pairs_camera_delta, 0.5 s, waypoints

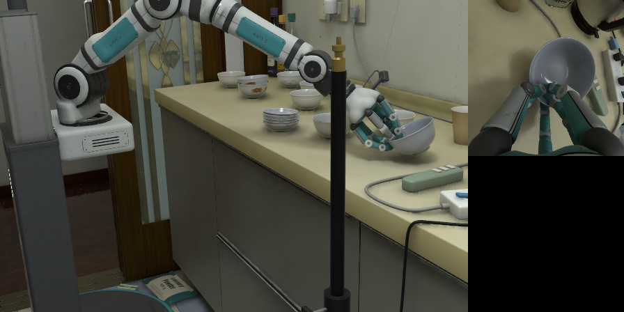R 377 -40 1368, 73 68 -4, -50 49 -72, 5, tips 0 -5 145, 7 2 147, -3 4 144, -14 15 144, -17 -6 144. Base. Camera 695, -5 -95 -30

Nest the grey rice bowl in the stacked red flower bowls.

position x=-9 y=-34 z=+10 rotation rx=+0.0 ry=-1.0 rz=-0.2 grip=+11 thumb thumb_x=+0 thumb_y=+21 thumb_z=-15 index index_x=-34 index_y=+7 index_z=-31 middle middle_x=-12 middle_y=-25 middle_z=-25 ring ring_x=+18 ring_y=-20 ring_z=-18 little little_x=+25 little_y=+9 little_z=-18
